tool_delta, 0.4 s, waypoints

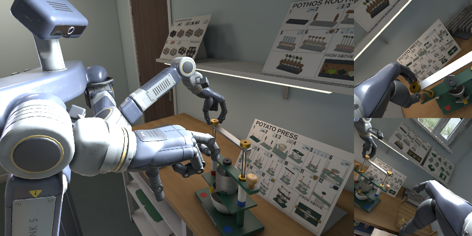R 2 235 328, 35 90 26, 81 -43 39, 96, tips 15 -12 123, 24 105 124, 7 106 126, -10 40 66, -21 39 60. L 123 320 772, -1 100 -1, -93 -1 -37, 29, tips 15 -26 124, 24 -69 125, 7 -69 125, -10 -40 62, -21 -39 56. Base. Camera 675, -2 37 93, 100 6 0

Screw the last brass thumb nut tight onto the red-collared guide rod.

R500501501501500500499t500500500i500500500m500499500r500500499l500500500 L501498502501500435482t501490498i499505499m499505498r500500500l500500500 B500500500
